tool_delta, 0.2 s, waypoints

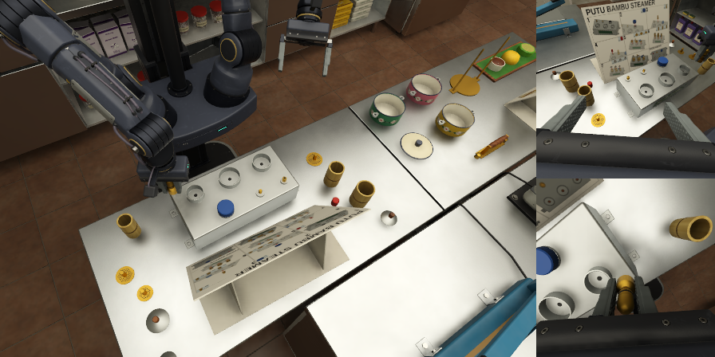R -208 767 412, -1 100 0, -100 -1 -3, 25. L 130 615 710, -8 58 -81, -100 -1 9, 110. Base. Camera 918, 5 86 51, 100 -6 0

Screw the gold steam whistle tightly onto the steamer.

R489437497500500450490 L500500500500500500500 B500500500
